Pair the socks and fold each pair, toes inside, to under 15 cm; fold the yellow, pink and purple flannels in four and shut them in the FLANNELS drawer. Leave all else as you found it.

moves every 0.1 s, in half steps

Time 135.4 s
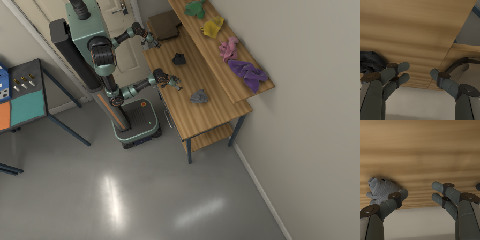C564 R478816478551582524462496592041t500470645i512529647m488529647e375778435 L436815582553583519460504592036t500527645i512474646m488474646e332777539

R465506546493504495500 L508512490511508500500
L501504496
hold
hold
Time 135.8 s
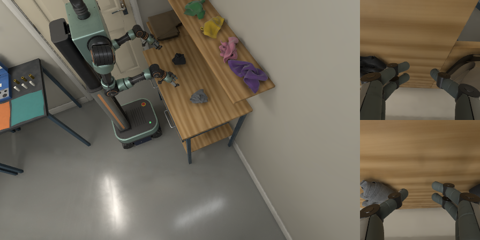C564 R474817484553582521463500593041t500470645i512529647m488529647e368777448 L437817581554582521463500593036t500527645i512474646m488474646e333776536

hold
hold
hold
R499500502
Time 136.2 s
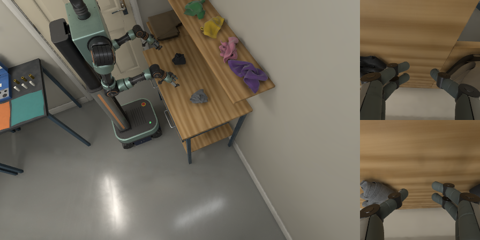C564 R474817484553582521463500593041t500470645i512529647m488529647e368777448 L437817581554582521463500593036t500527645i512474646m488474646e333776536

hold
hold
hold
B500496500
